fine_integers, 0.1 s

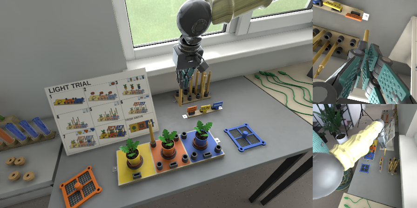R 821 -160 197, 24 -12 -96, 44 90 -1, 4. Base. Camera 491 210 517, 61 -44 -66, -64 -77 -8
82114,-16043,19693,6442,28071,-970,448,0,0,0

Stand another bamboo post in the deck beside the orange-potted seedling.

79066,-12021,19861,6445,28135,-965,0,-3,0,-3
